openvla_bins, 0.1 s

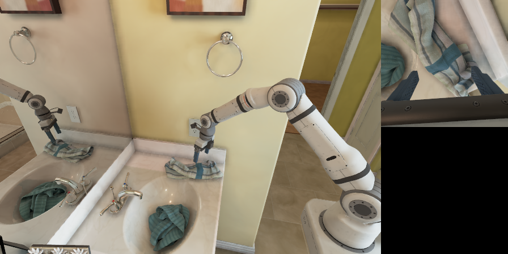R 58 152 1094, -15 83 54, 61 -36 71, 94. Camera 1694, 0 -86 -51

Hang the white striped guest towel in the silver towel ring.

125 128 128 131 115 122 231
